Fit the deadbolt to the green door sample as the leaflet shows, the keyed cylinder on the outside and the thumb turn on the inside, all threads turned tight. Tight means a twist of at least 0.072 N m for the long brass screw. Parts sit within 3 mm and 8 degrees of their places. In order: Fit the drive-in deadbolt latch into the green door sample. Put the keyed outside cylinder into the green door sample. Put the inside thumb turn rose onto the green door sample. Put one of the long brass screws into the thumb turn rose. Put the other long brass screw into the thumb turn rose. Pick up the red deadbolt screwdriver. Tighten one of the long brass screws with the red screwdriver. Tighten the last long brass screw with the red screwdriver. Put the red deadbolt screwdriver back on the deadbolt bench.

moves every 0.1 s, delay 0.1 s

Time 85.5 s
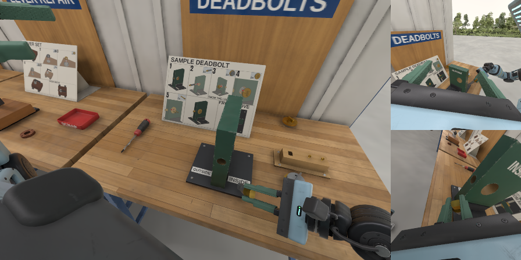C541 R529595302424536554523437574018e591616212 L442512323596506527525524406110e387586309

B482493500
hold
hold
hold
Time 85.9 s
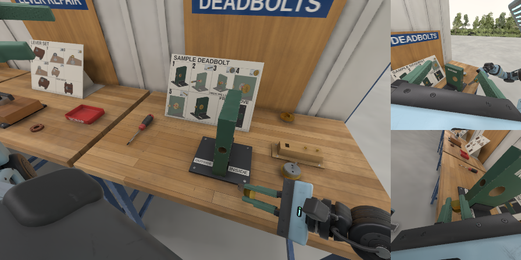C541 R529595302424536554523437574018e590616209 L441512323596507527525524406110e387586306

hold
hold
hold
hold
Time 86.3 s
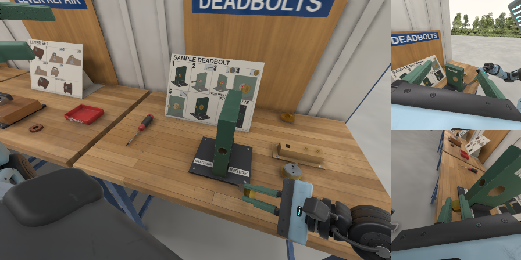C541 R529595302424536554523437574018e590616209 L441512323596507527525524406110e387586306

R491500499505499499500
R481501497511497498500
R470507494517495497500
R461513492521493496500
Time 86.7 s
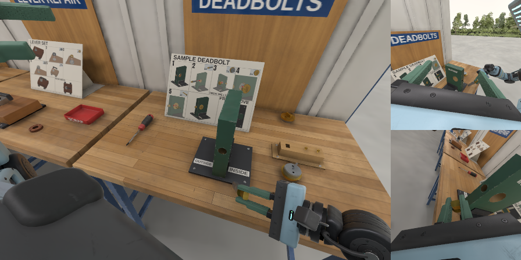C541 R524595301423532556519429567018e588617208 L441512323596507527525524406110e387586306

R455517491524492495500
R455516491526492495500
R461508492528496496500
R472496496527501496500
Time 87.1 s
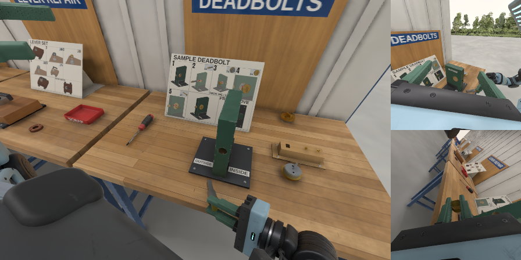C541 R505602297419517556507408538018e579623202 L441512323596507527525524406110e387586306

R493478502522507496500
R511463508516513496500e482506496
R520458510510516496500e476507501
R520461510506515497500e475506506
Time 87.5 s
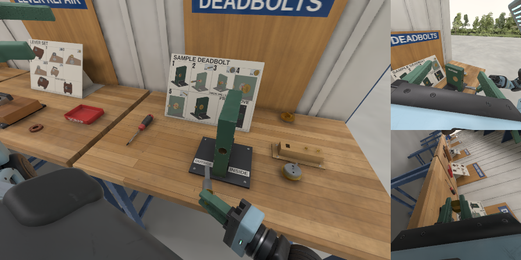C541 R504591299428503570504400508018e571627199 L441512323596507527525524406110e387586306

R513469508506512497500e478504508
R504480504505508497500e483503506
R500490502503504498500
hold
